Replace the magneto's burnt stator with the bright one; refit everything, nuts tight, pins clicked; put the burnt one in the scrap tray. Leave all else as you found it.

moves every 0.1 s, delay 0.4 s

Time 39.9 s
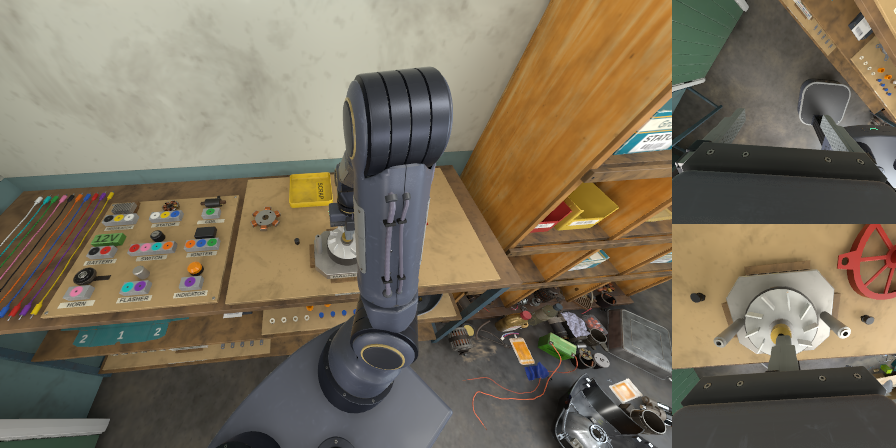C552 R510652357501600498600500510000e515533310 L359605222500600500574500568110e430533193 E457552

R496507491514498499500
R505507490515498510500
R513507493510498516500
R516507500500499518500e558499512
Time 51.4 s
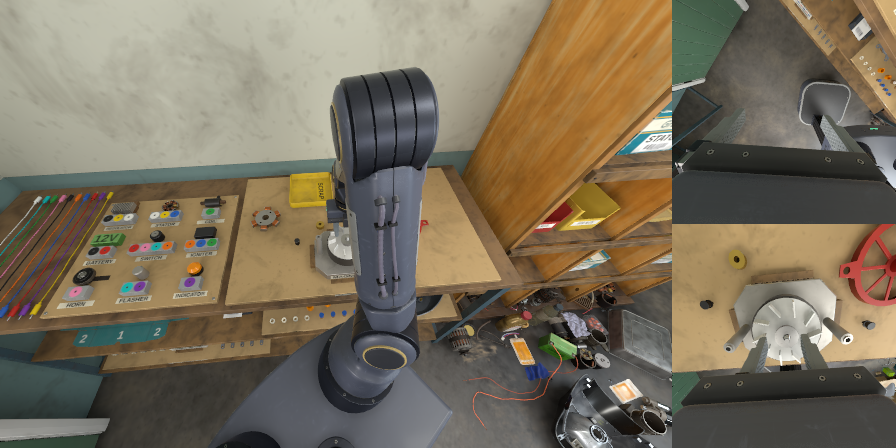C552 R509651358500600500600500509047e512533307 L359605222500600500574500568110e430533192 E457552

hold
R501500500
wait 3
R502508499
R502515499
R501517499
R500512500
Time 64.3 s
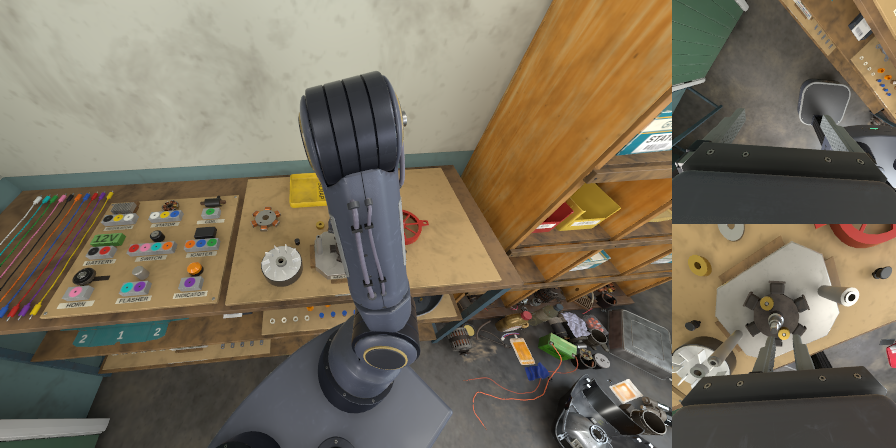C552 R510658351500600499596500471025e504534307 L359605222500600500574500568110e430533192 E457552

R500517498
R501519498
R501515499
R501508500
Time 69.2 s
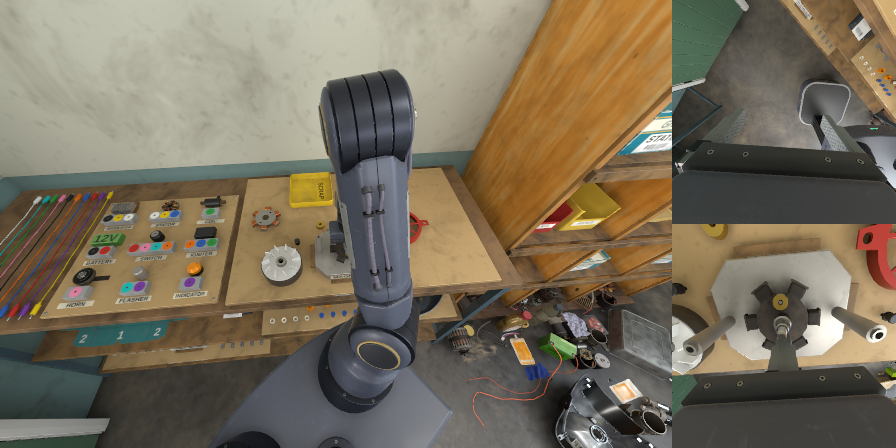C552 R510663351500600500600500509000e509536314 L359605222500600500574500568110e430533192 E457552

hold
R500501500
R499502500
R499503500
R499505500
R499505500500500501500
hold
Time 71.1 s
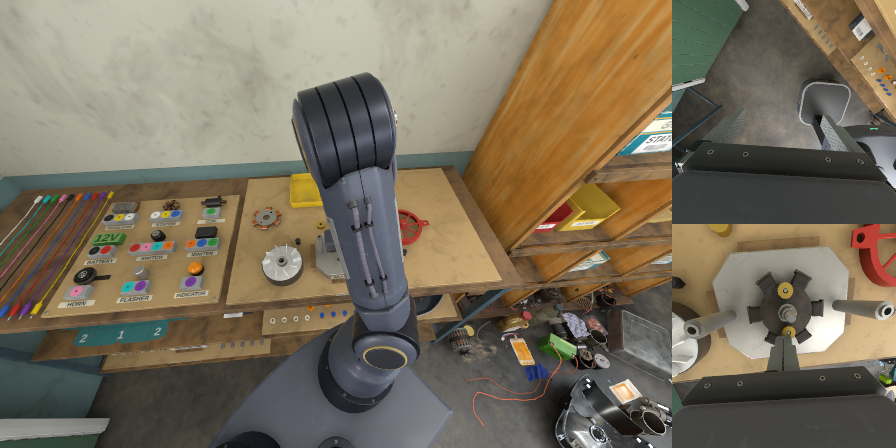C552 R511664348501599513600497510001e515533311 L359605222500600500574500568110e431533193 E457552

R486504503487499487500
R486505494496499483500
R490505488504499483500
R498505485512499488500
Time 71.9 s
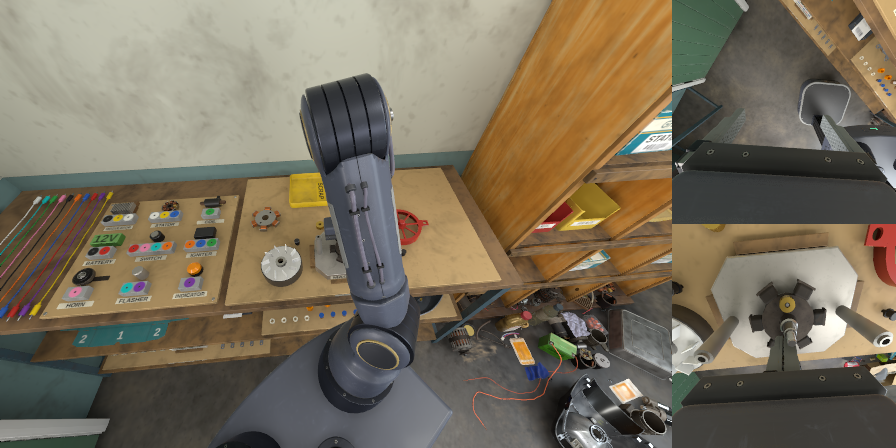C552 R507663351508599491599493510000e501538315 L359605222500600500574500568110e430533192 E457552

R512505510495499517500e556503522
R505504514488499512500
R497504515484499504500
R489504510483499495500
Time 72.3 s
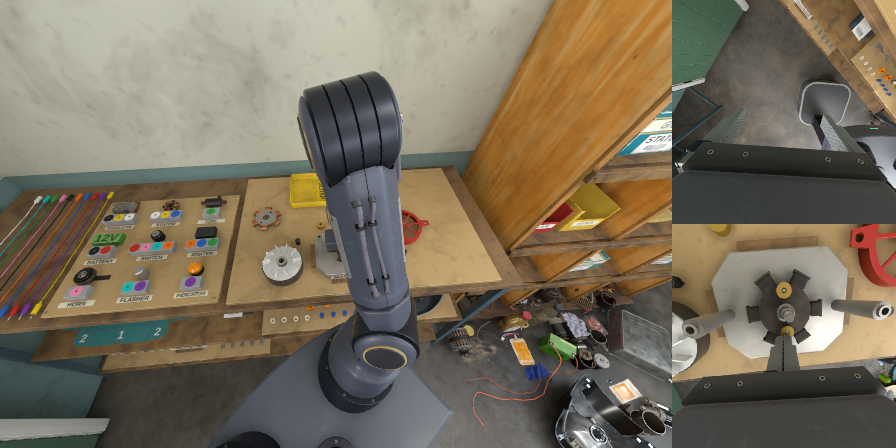C552 R510663348504599512599495509000e508534309 L359605222500600500574500568110e431533193 E457552

R485504503487500488500
R486505494495499483500
R490505488504499483500
R497505485512499489500
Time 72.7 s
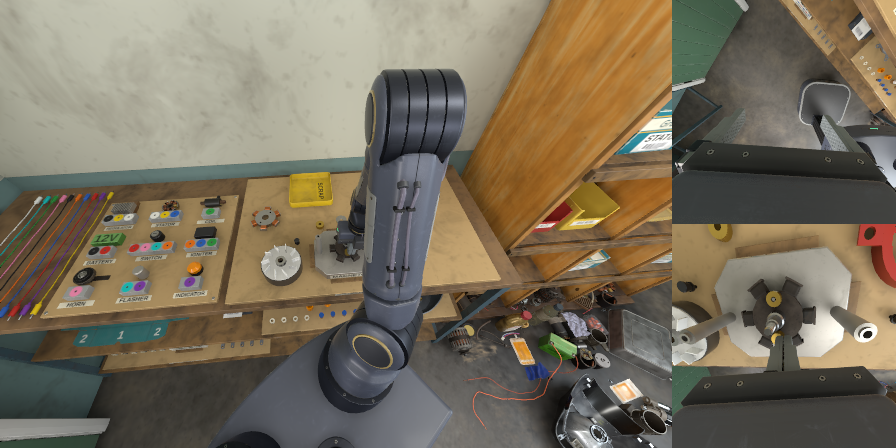C552 R511663352488599499599512510000e519535317 L359604222500600500574500568110e430533193 E457552

R505505485517499496500
R512505489516499506500
R516505495511500513500
R516505503503500517500
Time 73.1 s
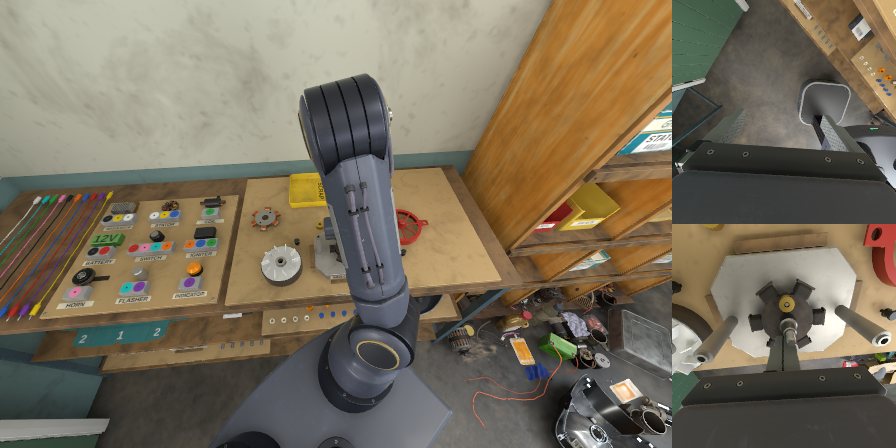C552 R507663350511599493599490510001e498537312 L359605222500600500574500568110e430533192 E457552

R512505510496500517500e558503522
R505504515488500512500e526509525
R497504516484499505500
R489504511484499495500
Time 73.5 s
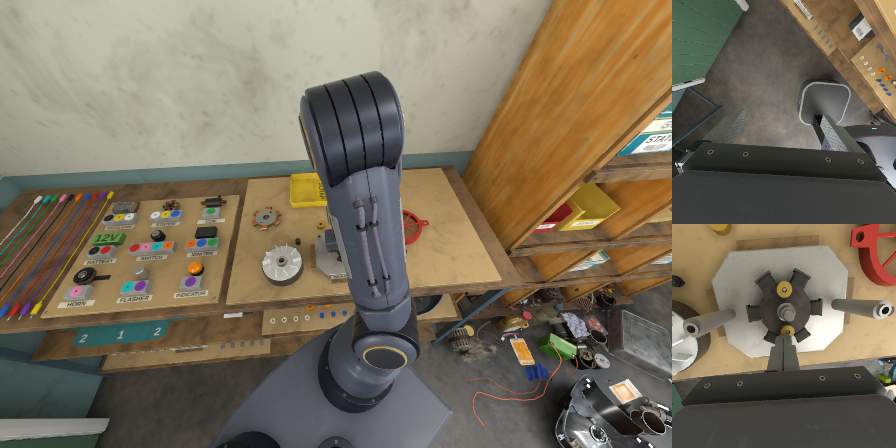C552 R510663348504599512599495509000e508534309 L359605222500600500574500568110e431533193 E457552

R485504503487499488500
R486504495495499483500
R489505489503499483500
R496505484511499488500
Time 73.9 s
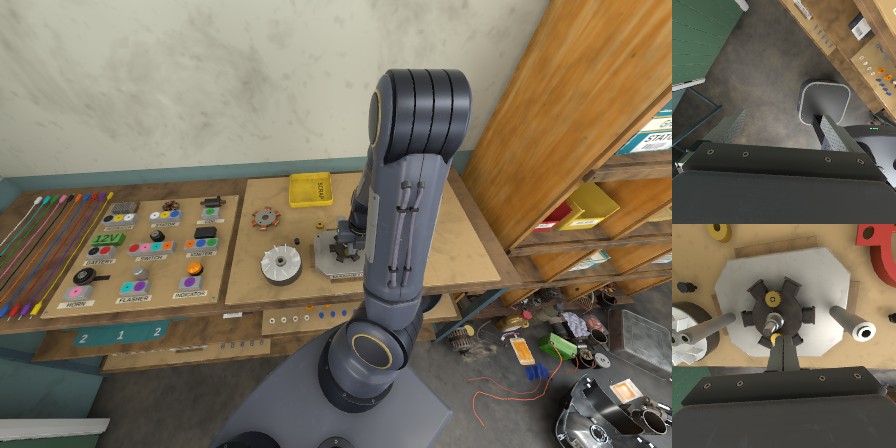C552 R512663351487599499599513509000e521535317 L359605222500600500574500568110e430533193 E457552

R504505484516499495500
R511505488517499505500
R515505495513499513500
R515505502504500517500e562495515
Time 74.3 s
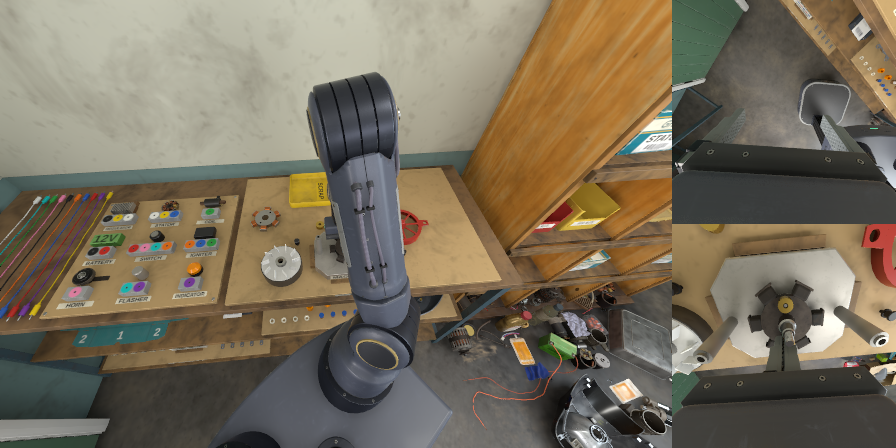C552 R507663350511599492599490510001e500537313 L359605222500600500574500568110e430533192 E457552

R513505509496500517500e557503521
R503504512491500506500e516507519
R494504512490500494500e470509515
R489504508493500490500e458507511
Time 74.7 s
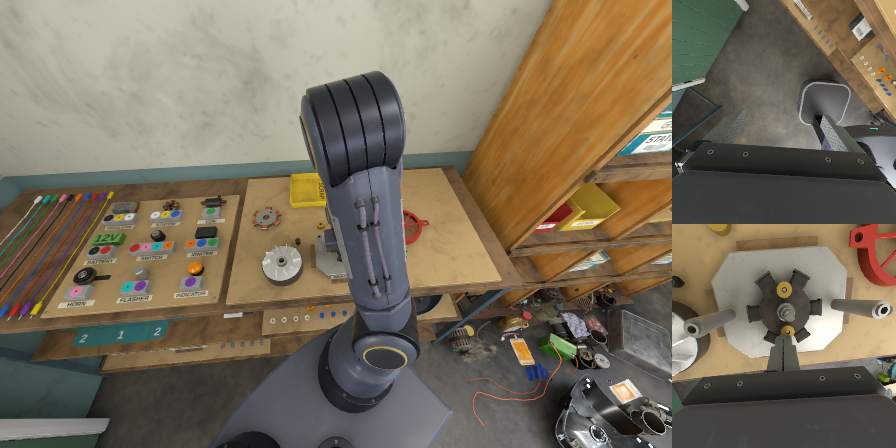C552 R510663348505599512599494510000e509534309 L359605222500600500574500568110e431533193 E457552

Re475506507
hold
hold
R492504499496500494500
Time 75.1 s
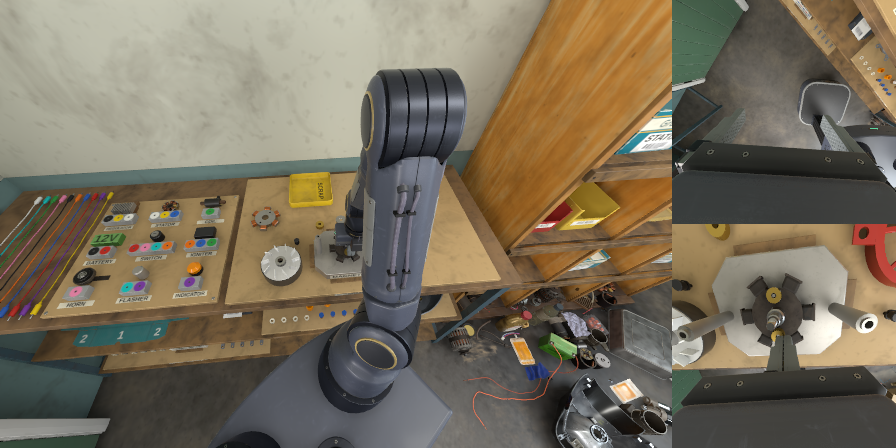C552 R510663351498600501600502509001e512535314 L359604222500600500574500568110e430533192 E457552

R488504496493500488500
R490505491501499490500
R499505489512499497500
R509505490515499506500
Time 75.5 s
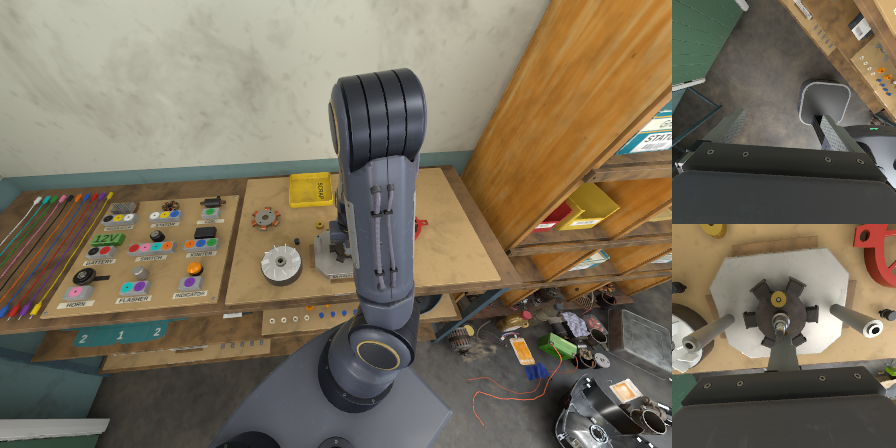C552 R510663351500600500600500509000e511535314 L359605222500600500574500568110e430533193 E457552

R515505495512499513500
R515505503503499517500
R513504510495499517500e558503522
R506504516488500512500e524509524
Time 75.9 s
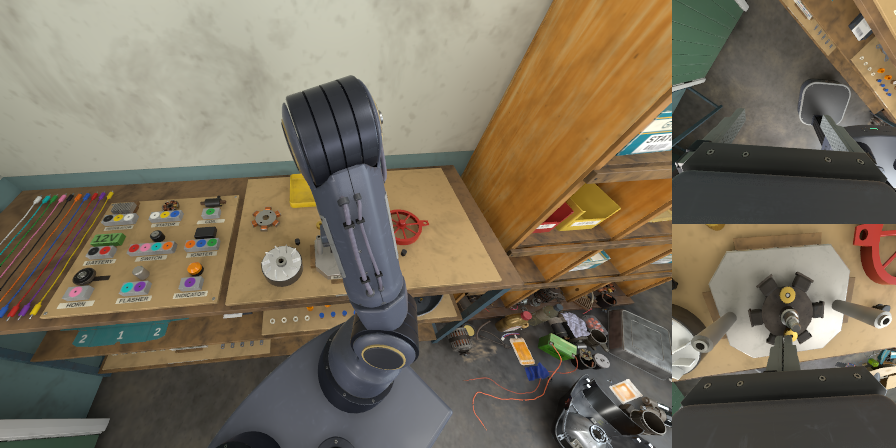C552 R508663348513599503599487509000e500536309 L359605222500600500574500568110e431533192 E457552

R498503516485500505500
R493504509491500495500
R492505501501497488500
R493504497506479490500
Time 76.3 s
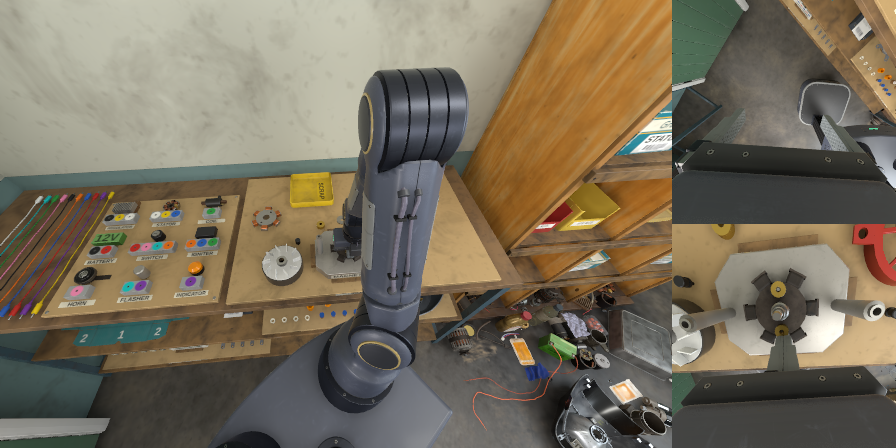C552 R512663349492599510599507510000e521533312 L359605222500600500574500568110e430533193 E457552

R495504496503457496500
R497504497500444500500
R499504497500440501500
R499504497500440501500
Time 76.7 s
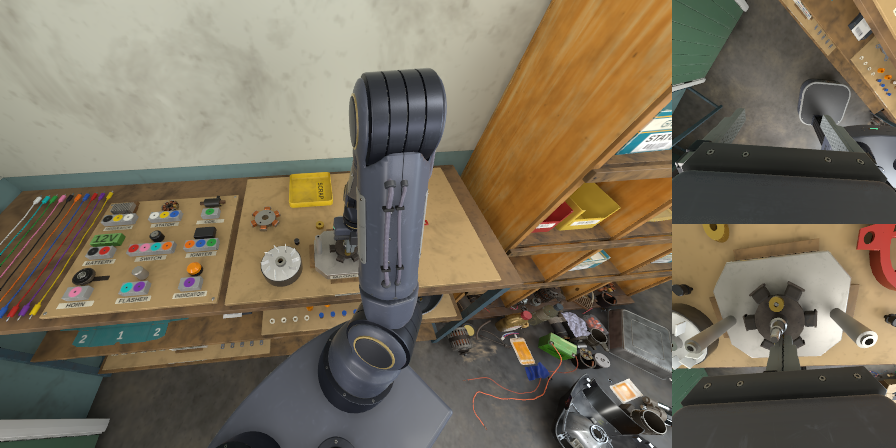C552 R511662352496600498599504510001e515535315 L359604222500600500574500568110e430533192 E457552

R499504498500439500500
R499504499500439500500
R500504499500439500500
R500504499500439501500
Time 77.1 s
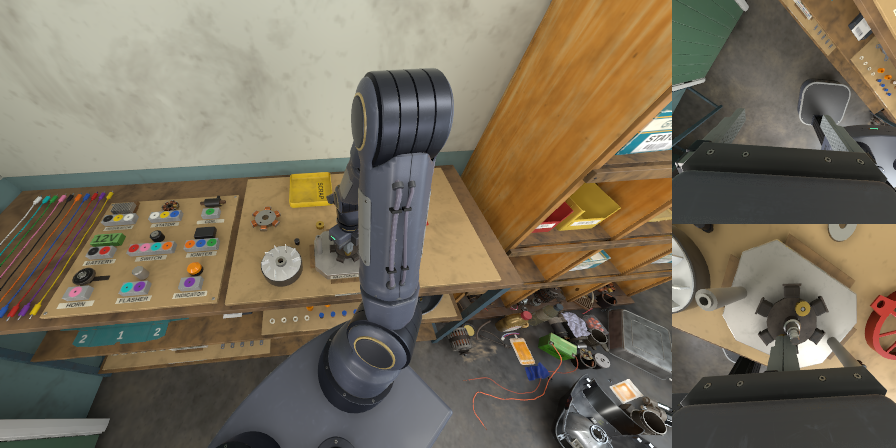C552 R510662352500600500571500570000e519535315 L359605222500600500574500568110e430533192 E457552

R500504499500442501500
R501504499500462500500
R501504500500483500500
hold
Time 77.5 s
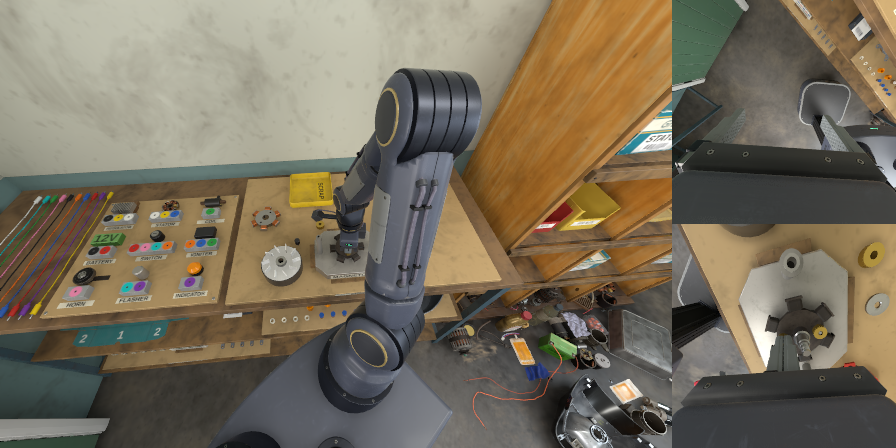C552 R509662351500600500495500600000e526536317 L359605222500600500574500568110e430533192 E457552

hold
R501499500
R501494500500503500525
R501493500501522500500e498496493
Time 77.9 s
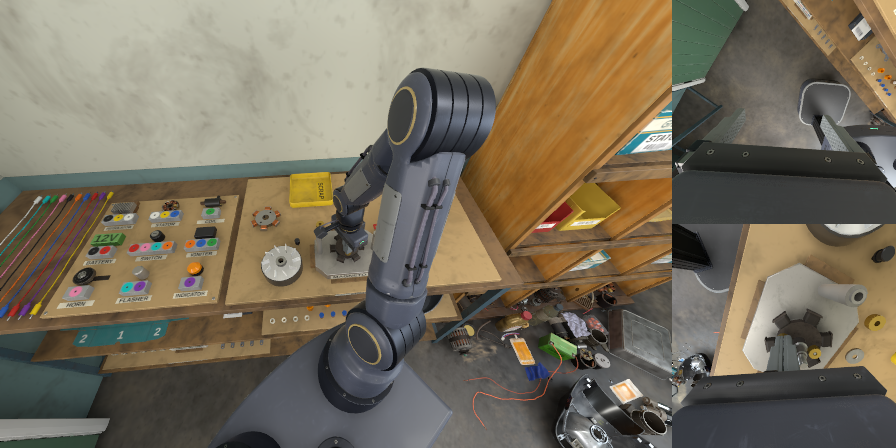C552 R509662351500600500443500582000e529536317 L359605222500600500574500568110e430533192 E457552

R500496499501543500500
R500499499500554500500
R500499505501558501500
R501500504500557500500
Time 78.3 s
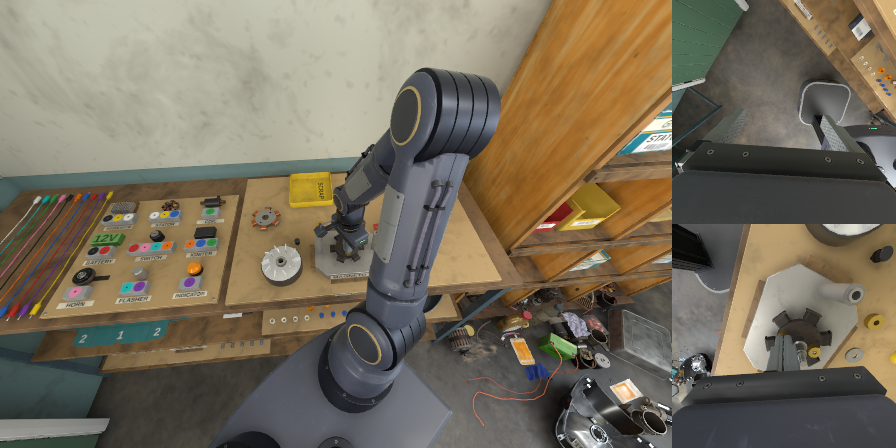C552 R509661351500600500452500588009e530535315 L359604222500600500574500568110e430533192 E457552

R502500503500558500500
R504500504500557500500
R506500504501559500500e484499497
R505500504501559500500e481499496
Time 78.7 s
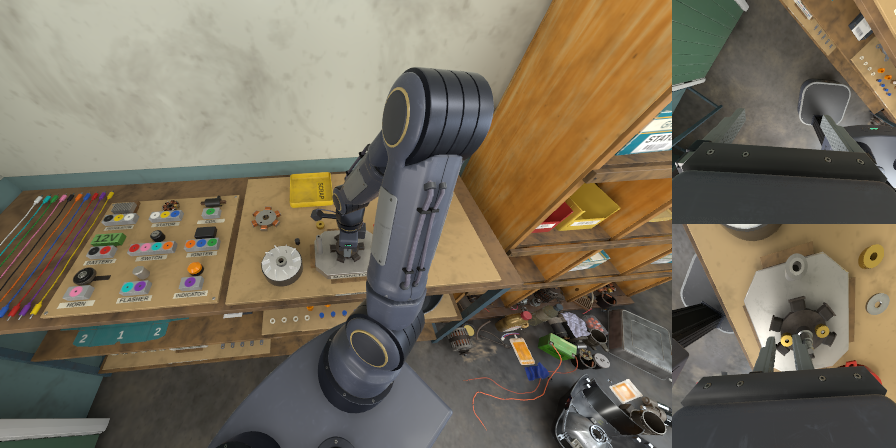C552 R509661350500600500527500596024e526535315 L359605222500600500574500568110e431533192 E457552

R501500499500557500500e480499496
R500499499500557500500
R500499499500557500500
R500500499500556501500
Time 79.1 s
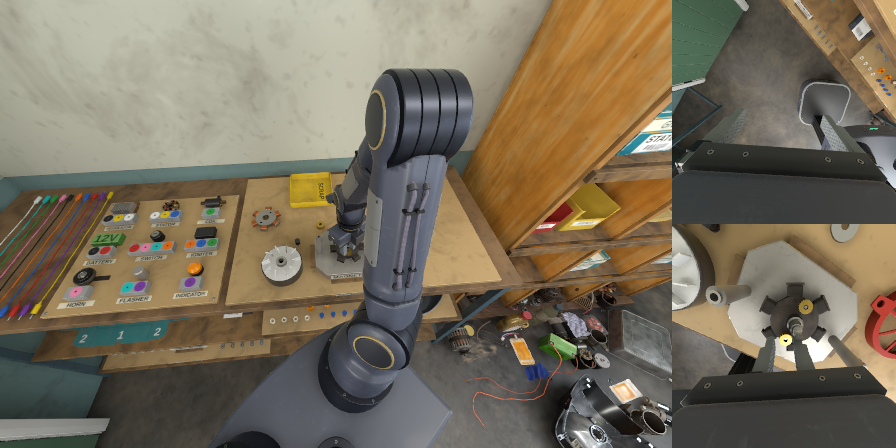C552 R509661351500600500583500556025e522534314 L359605222500600500574500568110e430533192 E457552

R501501499500552501500
R501505499500534500500
R501508499500514500500
R501509499
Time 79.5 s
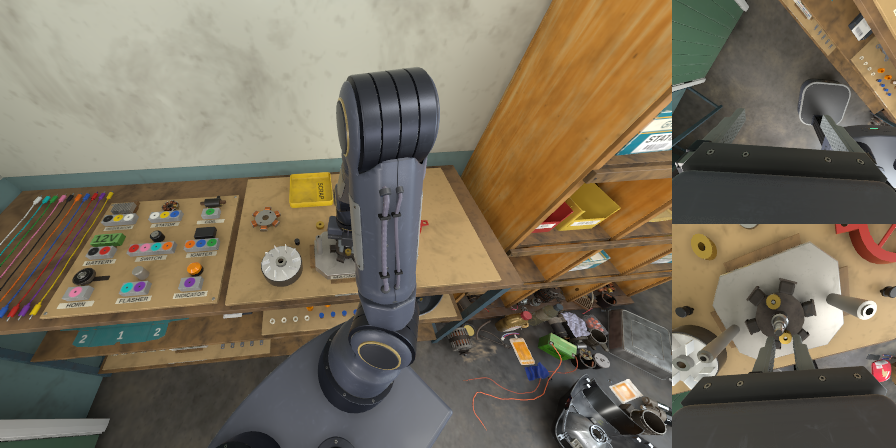C552 R509661351500600500598500478025e513534312 L359605222500600500574500568110e430533192 E457552

R501506499500499500475
hold
hold
hold
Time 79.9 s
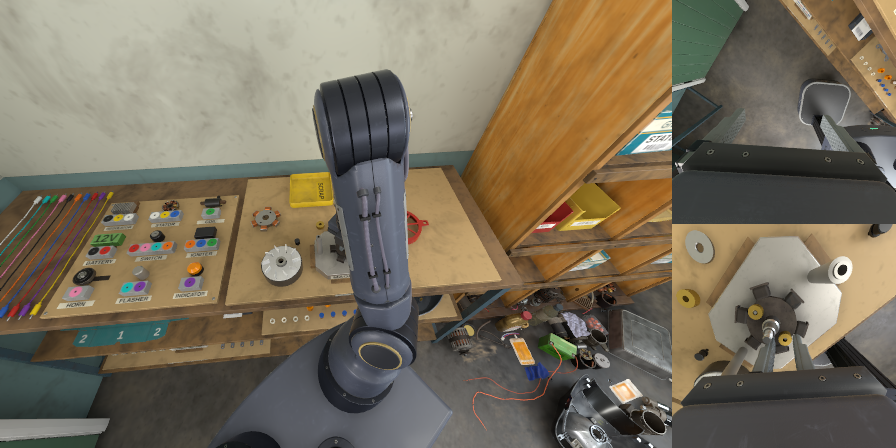C552 R509663351500600500581500441025e507535313 L359605222500600500574500568110e430533192 E457552

hold
hold
R500500501500497501500
R500500500500480501500
